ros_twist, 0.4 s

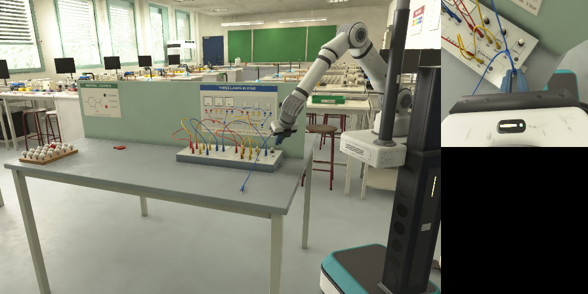R 115 550 136, 58 0 -81, 5 -100 4, 11. Base. Camera -1139 1125 525, 93 -23 -29, -24 -97 -3

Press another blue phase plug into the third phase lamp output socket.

twist: {linear: {x: 0.113, y: -0.009, z: -0.095}, angular: {x: 0.07, y: -0.16, z: -0.29}}
gripper: {position: 0.000}
cmd_vel: {linear: {x: 0.000, y: 0.000}, angular: {z: 0.000}}
